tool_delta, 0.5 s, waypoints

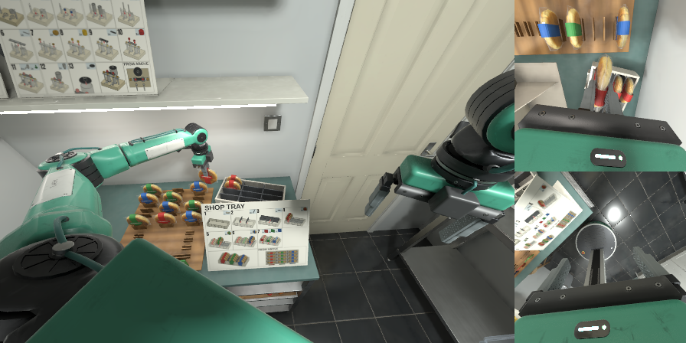R 272 284 171, 0 100 0, 90 0 -44, 110. L -243 575 609, 0 100 0, 14 0 99, 16. Base. Head 26 43. Camera 808, 0 68 73, 100 0 0

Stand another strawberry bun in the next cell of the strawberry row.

R500500500500500500500 L415537534500500507498 B500500500 E500500
